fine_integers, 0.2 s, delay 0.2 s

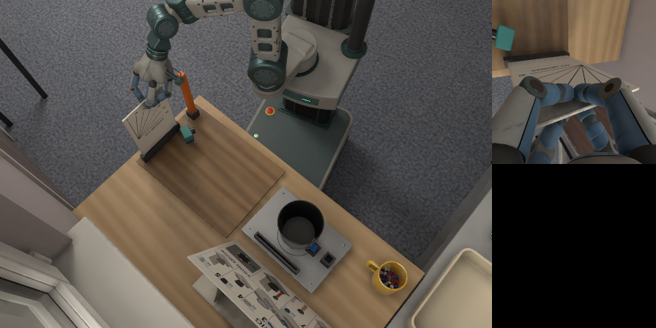R 482 -296 264, 48 -11 -87, 43 -83 35, 6, tips 0 -12 156, 12 0 157, 0 12 156, -12 0 157. Base. Camera 967 345 1405, -34 -23 -91, -46 89 -5
48186,-29565,26394,27094,7656,6558,574,0,-1234,15594,1210,0,15740,0,1240,15625,-1212,0,15730,0,0,0

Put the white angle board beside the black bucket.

48151,-29576,29774,27101,7646,6578,0,0,925,14203,-2271,0,13097,0,-1929,13234,2276,0,13085,21,-1,-1
